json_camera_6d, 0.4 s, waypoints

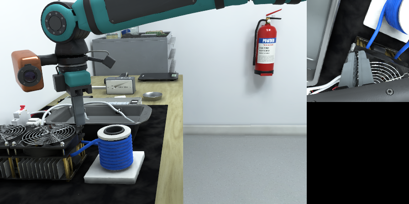R -177 41 652, 4 95 30, 48 24 -84, 4. Camera 328, -4 -95 -29
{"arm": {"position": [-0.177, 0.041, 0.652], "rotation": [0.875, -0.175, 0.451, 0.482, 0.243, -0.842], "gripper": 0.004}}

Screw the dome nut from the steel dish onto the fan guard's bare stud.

{"arm": {"position": [-0.177, 0.041, 0.651], "rotation": [0.968, -0.104, 0.229, 0.250, 0.278, -0.928], "gripper": 0.000}}
